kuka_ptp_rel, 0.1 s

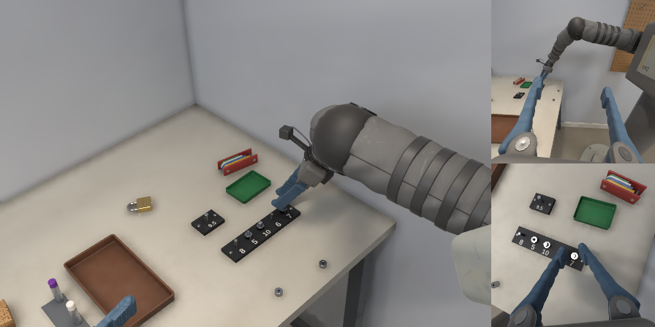R joints 99 -10 131 80 -52 -70 89, 681 -361 55, 47 26 -85, 48 -88 0, 24. L joints 19 28 7 116 -98 106 -83, 420 143 319, -3 -100 -7, -100 3 -8, 124. Camera 63 299 902, 58 -52 -63, -70 -72 -5

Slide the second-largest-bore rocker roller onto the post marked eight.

R: PTP_REL {A1 -0.82, A2 0.23, A3 0.14, A4 -0.58, A5 0.41, A6 0.37, A7 -0.40}
